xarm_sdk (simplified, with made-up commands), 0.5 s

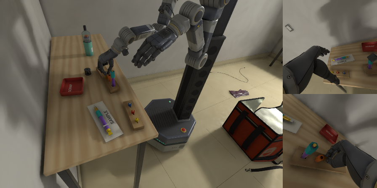R 540 112 849, 4 -4 -100, 100 9 4, 1, tips 15 39 124, 23 53 125, 5 56 124, -10 43 56, -22 42 51. L 377 331 1044, 34 -7 -94, -78 -58 -24, 96, tips 15 12 123, 21 -106 124, 4 -106 125, -13 -107 122, -28 -104 102. Base. Camera 509 840 1323, -19 -73 -66, -98 19 7
right.set_servo_cartesian([540.4, 111.6, 849.1, 177.8, 2.3, 94.9])
right.set_gripper_position(8)
right.move_thumb(15.5, 38.8, 124.1)
right.move_index(23.4, 53.2, 124.7)
right.move_middle(5.5, 56.1, 123.9)
right.move_ring(-9.7, 42.9, 56.2)
right.move_little(-22.0, 42.2, 50.9)
left.set_servo_cartesian([376.8, 330.9, 1043.7, -165.4, -14.5, -57.4])
left.set_gripper_position(850)
left.move_thumb(15.0, 11.9, 123.1)
left.move_index(21.1, -105.6, 124.2)
left.move_middle(4.0, -106.2, 125.3)
left.move_ring(-12.6, -106.9, 121.5)
left.move_little(-28.2, -104.3, 102.2)
base.move(0.0, 0.0, 0.0)

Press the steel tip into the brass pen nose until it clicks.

right.set_servo_cartesian([538.3, 109.4, 841.5, 178.3, 2.7, 99.4])
right.set_gripper_position(0)
right.move_thumb(14.1, 55.5, 118.0)
right.move_index(22.6, 50.1, 122.9)
right.move_middle(5.6, 45.3, 119.0)
right.move_ring(-9.9, 42.3, 56.1)
right.move_little(-21.3, 41.4, 51.5)
left.set_servo_cartesian([377.2, 330.9, 1043.6, -165.4, -14.5, -57.4])
